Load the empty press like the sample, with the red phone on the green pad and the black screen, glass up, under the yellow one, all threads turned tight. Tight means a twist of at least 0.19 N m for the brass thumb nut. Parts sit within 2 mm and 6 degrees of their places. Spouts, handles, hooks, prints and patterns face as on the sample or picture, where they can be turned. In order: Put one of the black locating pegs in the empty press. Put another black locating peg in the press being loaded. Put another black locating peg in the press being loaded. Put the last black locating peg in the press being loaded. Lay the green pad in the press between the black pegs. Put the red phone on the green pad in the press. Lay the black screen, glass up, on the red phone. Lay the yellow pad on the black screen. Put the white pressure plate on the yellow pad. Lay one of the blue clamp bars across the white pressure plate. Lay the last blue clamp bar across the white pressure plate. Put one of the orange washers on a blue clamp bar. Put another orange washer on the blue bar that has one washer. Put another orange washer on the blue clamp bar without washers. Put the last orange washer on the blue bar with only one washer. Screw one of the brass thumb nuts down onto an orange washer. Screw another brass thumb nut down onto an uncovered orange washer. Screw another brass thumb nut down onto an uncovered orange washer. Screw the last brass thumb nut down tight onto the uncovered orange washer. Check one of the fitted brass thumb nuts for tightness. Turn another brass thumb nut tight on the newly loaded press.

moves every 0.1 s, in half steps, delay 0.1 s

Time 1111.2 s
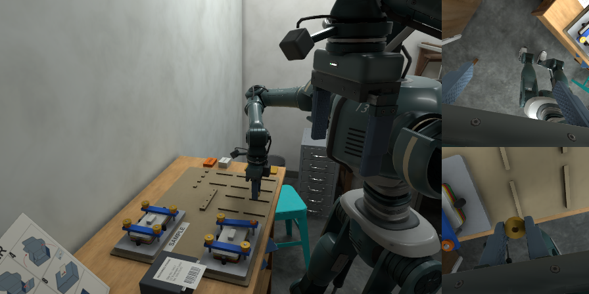C522 R524635467500600500516500599025e529565539 L539538340499600500481500598110e595518304

R490480441500402500500
R489480440500400500500
R489482440500400500500
R491484443500400500500
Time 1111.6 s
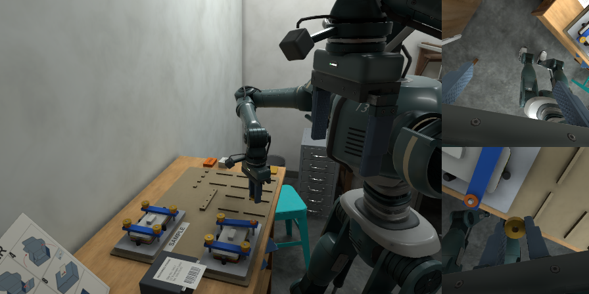C522 R522631455500600500454500589025e521564529 L539538340499600500481500598110e595518303

R492488449500400500500
R492494458500406500500
R494498465500416500500
R496504472499438498500e486492471
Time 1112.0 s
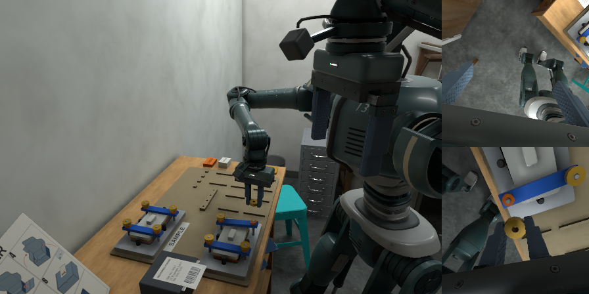C522 R520628443500600500404500528025e513562516 L539538340499600500481500598110e595518303

R498512480500464500500
R499512489498484501500
hold
R500502500
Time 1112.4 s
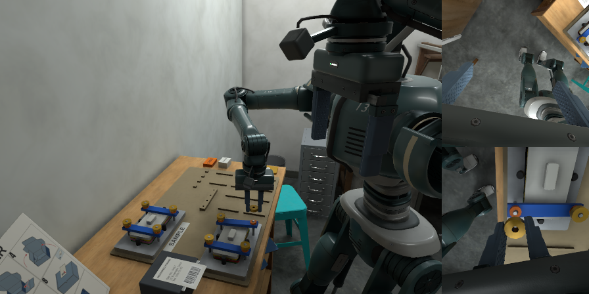C522 R520630440500600500400500504025e511562513 L539538340499600500481499598110e595518303

hold
R500500500
R500508500
R500522500
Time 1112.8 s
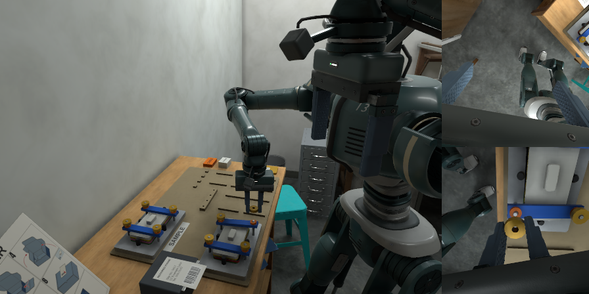C522 R520631440500600499400500504025e511563513 L539538340499600500481499598110e595518303

R500534500
R501538502
R501534502500498500500
R500526500
